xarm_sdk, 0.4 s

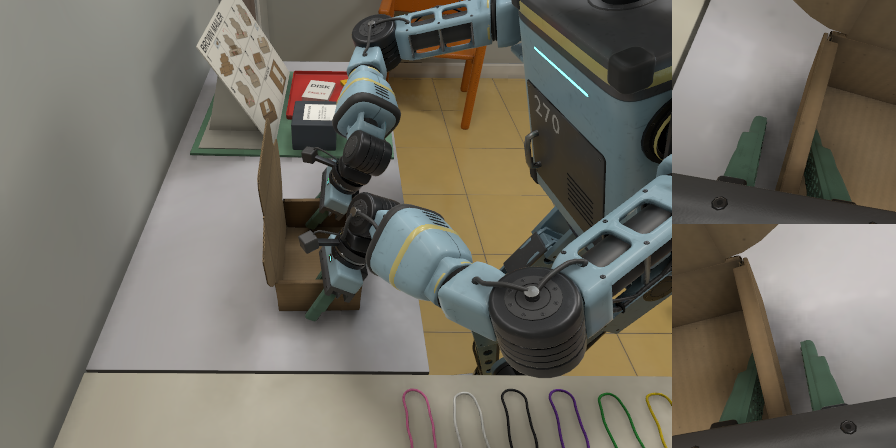R 526 -118 22, 47 -21 -86, -21 -97 12, 30. L 560 117 23, 52 8 -85, -6 -99 -13, 31. Base. Camera 622 680 733, -13 -73 -67, -99 17 1
right.set_servo_cartesian([526.3, -118.2, 22.0, 172.2, -30.2, -8.3])
right.set_gripper_position(232)
left.set_servo_cartesian([560.3, 117.3, 22.8, -171.3, -30.3, -7.7])
left.set_gripper_position(241)
base.move(0.0, 0.0, 0.0)

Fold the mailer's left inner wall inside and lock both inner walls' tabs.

right.set_servo_cartesian([498.2, -111.4, 101.4, 179.8, -25.0, -9.6])
right.set_gripper_position(464)
left.set_servo_cartesian([563.7, 122.5, 9.6, -169.7, -31.9, -7.1])
left.set_gripper_position(342)
base.move(0.0, 0.1, 0.0)
